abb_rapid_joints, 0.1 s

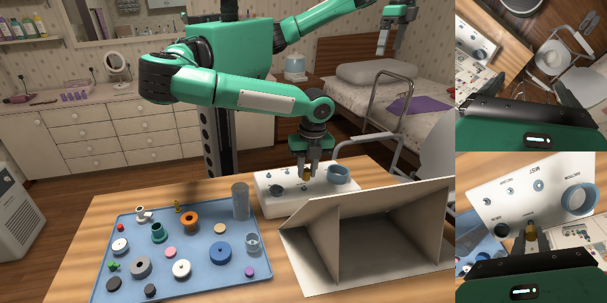R joints 97 38 -109 96 -86 75 -86, 616 -197 140, -1 0 -100, 62 79 0, 23. L joints 121 39 -102 92 -66 97 -128, 598 213 414, 0 0 -100, 0 100 0, 110. Torso joints 646. Base. Camera 928 -696 579, -69 49 -53, 62 78 -8
T_ROB_R: MoveAbsJ [97.0,38.3,-108.6,95.7,-85.7,75.4,-85.9], vmax, fine, tool0;
T_ROB_R: g_MoveTo 23.5;
T_ROB_L: MoveAbsJ [120.6,39.3,-101.9,91.8,-66.5,97.1,-128.4], vmax, fine, tool0;
T_ROB_L: g_MoveTo 110.0;
Set_torso [646.3];
Set_base [0.0,0.0,0.0];

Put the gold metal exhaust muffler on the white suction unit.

T_ROB_R: MoveAbsJ [96.3,38.3,-108.8,95.6,-86.6,74.6,-86.3], vmax, fine, tool0;
T_ROB_R: g_MoveTo 14.9;
